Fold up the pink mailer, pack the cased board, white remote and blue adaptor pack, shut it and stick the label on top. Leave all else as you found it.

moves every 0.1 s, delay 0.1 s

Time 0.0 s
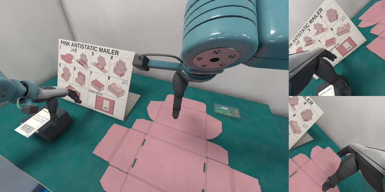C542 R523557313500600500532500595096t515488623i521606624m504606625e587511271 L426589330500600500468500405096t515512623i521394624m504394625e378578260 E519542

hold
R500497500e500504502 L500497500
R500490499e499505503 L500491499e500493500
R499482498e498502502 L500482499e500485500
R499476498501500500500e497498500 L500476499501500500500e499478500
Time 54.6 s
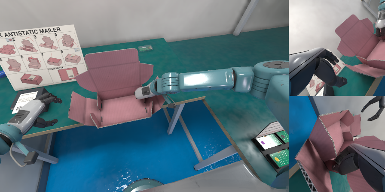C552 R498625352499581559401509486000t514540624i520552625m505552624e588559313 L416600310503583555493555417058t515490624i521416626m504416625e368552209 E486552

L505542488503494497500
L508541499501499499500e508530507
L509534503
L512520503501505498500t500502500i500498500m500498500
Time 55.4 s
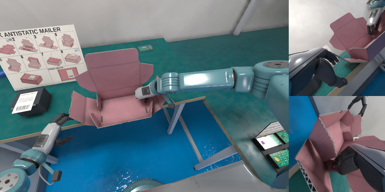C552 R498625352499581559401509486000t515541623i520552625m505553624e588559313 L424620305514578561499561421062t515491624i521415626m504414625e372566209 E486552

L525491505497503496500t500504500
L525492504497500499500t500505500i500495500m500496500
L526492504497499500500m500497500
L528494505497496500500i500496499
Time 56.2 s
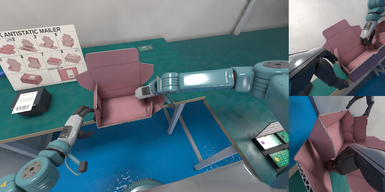C552 R498625352499581559401509486000t515541623i520552625m505552624e588559313 L446615309515580558508557418075t515498624i520408625m504409625e380581220 E486552

L514502507505490502500t500491500i501508501m500503500
L506502508507494503500t501482500i500513501m500506500
L501502508507497503500t501470497i500520499m500511499
L500502508507500504500t502467495i500522498m500512499
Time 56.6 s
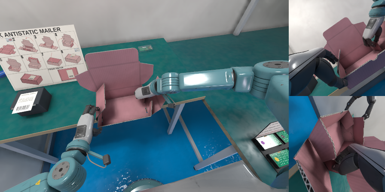C552 R498625353499581559401509486000t515541623i520552625m505553624e588559313 L452615312503577564519563424064t515491625i521413625m504411625e391593225 E486552

L500503509507503505500t502480496i500514498m500507499
L500504510505507506500t501492498i500507499m500502500
Ri499478488m500494498 L500505510503512508500t500507501i500497500m500498500
L501505509499515510500t499516503i501493501m500499501
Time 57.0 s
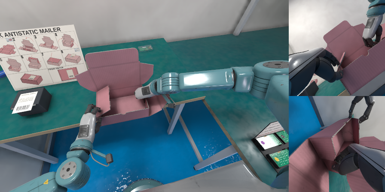C552 R498625353499580559401509486000t515541623i520552625m505552624e588559313 L452616316500570571512571430026t516467622i520429624m504422624e392593226 E486552

L503506507495515512500t499521503i501489501m500497501
L504506506492515511500i501494501m500500501
L504507504490514508500t500510500i501495500m500499500e486480515
L503507503488512506500t500504500m500499500
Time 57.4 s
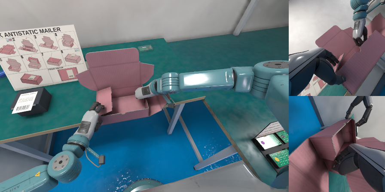C552 R498625353499581559401509486000t515541623i521552625m504553624e588559313 L453617318504574567486567427051t515485625i520419625m504419625e386587229 E486552

L501507502486510506500i501498500m500498500
L499505500486508506500t500503500i501496500m500496500
L498503499488507505500
L497501499489507505500t500505500i500496500m501495501
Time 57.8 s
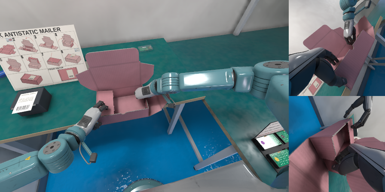C552 R498625353499580559401509487000t515541623i521552625m504553624e588559313 L453620318506585553470552420059t515490625i521416625m504416625e381579235 E486552

L496501499490507505500m501496501
L496501499490509505500t500504500i499498500m501496501
L495500501491512506500
L494500502492515507500t500502500i500499500m501498500
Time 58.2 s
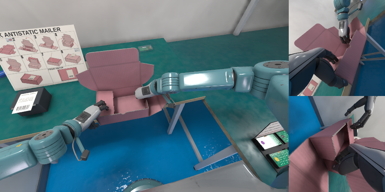C552 R498625353499580559401509487000t515541623i521552625m504553624e588559313 L452619317504592539455537419070t515495625i521411625m504408625e377568241 E486552

L493500503493517507500i500499500m501499500
L494500504495517506500t501500500i500501500
L495500505497517504500t500493500i500506500m500503500
L496501506499517502500t501484500i500512501m500507500
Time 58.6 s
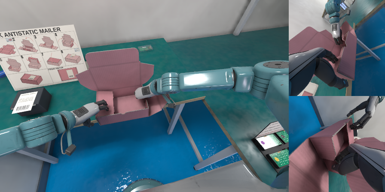C552 R498625353499581559401509486000t515541623i521552625m504553624e588559313 L450619318504595532436527428073t515496625i521409625m505407625e375560244 E486552

L497501507500517501500t501473497i500520499m500511499e502469519
L498501508501517501500t501474496i500521499m500511499e505463524
L498501508502516501500t502475494i500522497m500513499
L498501508503515501500t499512501i500498500m500503501
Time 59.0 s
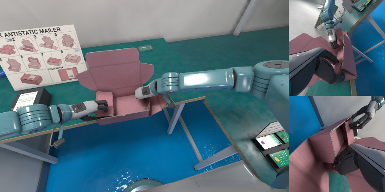C552 R498625353499581559401509486000t515541623i521552625m504553624e588559313 L449619320510595531420526446041t516475623i521422625m505417624e376547251 E486552

L499501508504513501500t498517502i500493501
Rm500495499 L500501508505512501500t497516502i500493501m500500501
L500503506506512501500t499505500i500497500
L500502507507510503500t500497500m499500500
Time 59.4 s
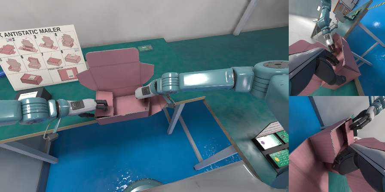C552 R498625353499581559401509486000t515541623i521553625m504553624e588559313 L448619323515593534411528464051t515487625i521421626m505421625e381534261 E486552

L500503509510506505500t501489499i500505500m500501500
L500503508509502504500i500506500
hold
L499501502501500501500
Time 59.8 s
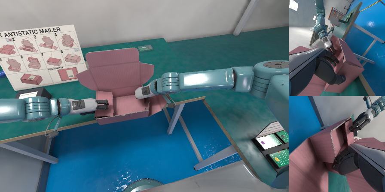C552 R498625353499581559401509486000t515541623i521553625m504553625e588559313 L448619327515589544407527477043t515480624i521422626m504422625e381536262 E486552

Lt499504501i500503500m500502500
Lt499505501
L500501501501499501500t499503500i500501500m500503500
L500504504506498505500t500495499i500504499m500501499
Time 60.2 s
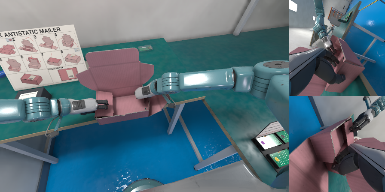C552 R498625353499581559401509487000t515541623i521553625m504553625e588559313 L448619327514588545406527477043t515481625i521422626m505424625e381536262 E486552

L499507508510498510500t500496500i500501500m500503500
L497509509512497514500t500496500i500503500m500501500
L497510510512497516500t500495499i500505500m500502500
L496512509512497516500t500494499i500507500m500502500
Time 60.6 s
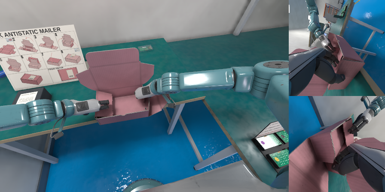C552 R498625353499581559401509486000t515541623i521553625m504553625e588559313 L448621330503583555404518477039t515478625i521423626m505427625e379548257 E486552

L496512510512498516500i500506499m500503500
L496513509511499517500t500496499i500505499
L497514508509500517500i500505499m500503499
L498510505506500511500t500498500
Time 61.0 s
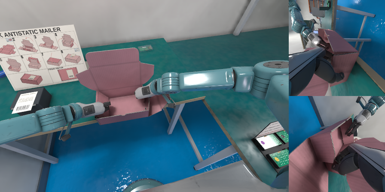C552 R498625353499581559401509487000t515541623i521553625m504553625e588559313 L446625334483572568403499477029t515473624i521427625m505429625e380561253 E486552

Lt500498500i500504500
Lt500497500i500505500m500502500
Lt500495499i500506499m500502500
Lt501494499i500507499m500503500
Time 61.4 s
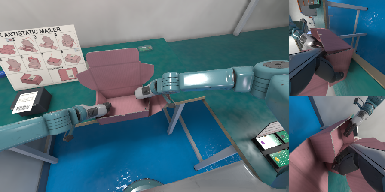C552 R498625353499581559401509487000t515541623i521553625m504553625e588559313 L445627335477566571403491476025t515470623i521429625m505431624e382564254 E486552

R500500501500500500500 Lt501493499i500507499m500503500
L500500500i499507499m500503500
R500501500 Lt501492498i499508499m500503500
Rt510531483i498477487m500493497 Lt501490497i499509498m500504499
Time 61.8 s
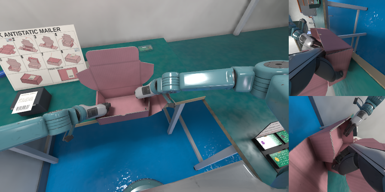C552 R498624353499580560401509487000t516541623i521553625m504553625e588559313 L445627335477566571403491476018t515467623i521433625m505435624e382564254 E486552

Lt501489497i500509498m500504499
R500503498
R501506497498500499500 L502500500t501492498i500505499
R501509495 L503500500t500497500i500502500m500500501
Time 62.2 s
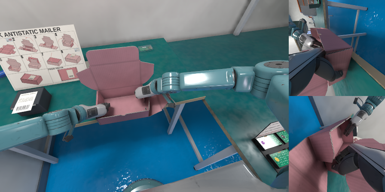C552 R498624353499580560401509487000t516541623i521553625m503553625e588559313 L445627335476566571403491476013t515465623i521437625m505438624e382564253 E486552

R501508496498500499500 Lt500498500i500501500m500499501
Lt500499500i499500500
R501507497 Lt500499499
R501507497498500499500 L501501501t500499499i500499500m499499500
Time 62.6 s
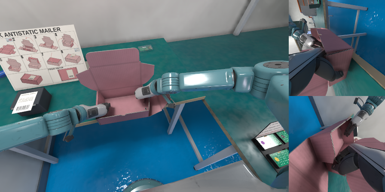C552 R498625352499581559401509486000t516541623i521553625m503552625e588559313 L445627335477566571403491476016t515468624i521436625m505438625e382564254 E486552

Lt500499500
Lt500499500m500499500
hold
hold
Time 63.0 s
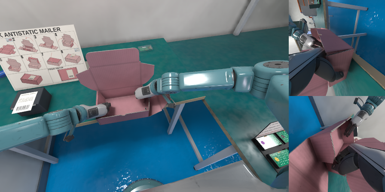C552 R498625352499581559401509486000t516541623i521553625m503552625e588559313 L446627335477566571403492476019t515470624i521434625m504437625e382564254 E486552

L500502500500500499500t501493498i500503499m500501500
L499503500501500496500t501488496i500506498m500503499
L499503500501501495500t502482494i500510497m500505498
L499501500501503495500t503479493i500512497m500505498
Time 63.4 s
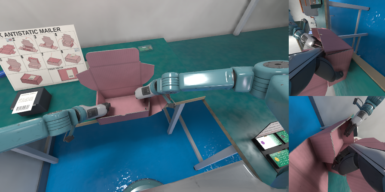C552 R498625352499581559401509486000t516541623i521553625m503552625e588559313 L445627335479566572403495476015t514467623i521436624m504438624e382565253 E486552

L500499500501505495500t504478492i500512497m500505498
L500498500501506495500t504476491i499513496m500506498
L500497500500506495500t504474488i499515494m500507497
L500497500501506495500t504474488i499515494m500508497
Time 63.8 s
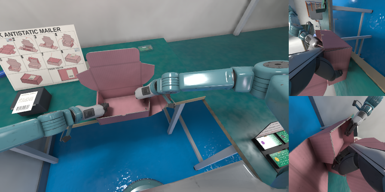C552 R498625352499581559401509486000t516541623i521553625m503552625e588559313 L445627335488567574402501482006t515461622i521441624m504440623e380564251 E486552

L501497501501505495500
L501497501501504497500t504475488i499515494m500510497
hold
Rt509531483m501495497
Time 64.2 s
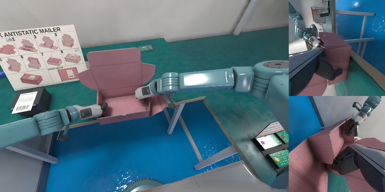C552 R498625352499581559401509486000t516541623i521553625m503552625e588559313 L444626335494567574401506487004t516460622i521442624m504442624e379562251 E486552

Lt504474487
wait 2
R501505498t506521491i499484493m500497499 L504502501501500500500
R500503499499500500500t501505499i500496499m500499500 L506505501500499501500
R502503499t500499500i499501500m500501500
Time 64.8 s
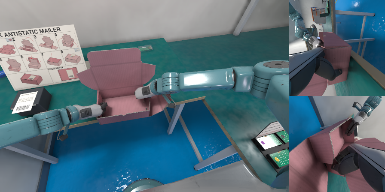C552 R499625352499581559401509487000t516541623i522553625m504552624e588559313 L445626335494567574401505487003t515461622i521443624m504442624e379562251 E486552

R505503498t499501500i496500500m500501500
R510500497t499501499i499501500
R514496495i499500500 L501501500
R515494495499503499500t500497499i499504499m500505500
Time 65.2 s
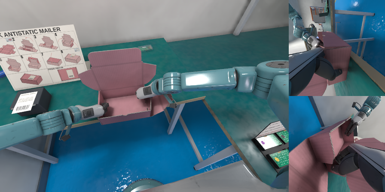C552 R501624352499581559401509487001t516538624i522554626m504553625e590559312 L446627335493567574401505487003t515460622i521442624m503442624e380563251 E486552

R514493492499505499500t500490500i500513500m500511500
R512495477t500485500i500514500m500517500 Lt504474487m501510495
R509497463500502500500t500496500i500503500m500505500
R504499464t500498500i500501500m500502500
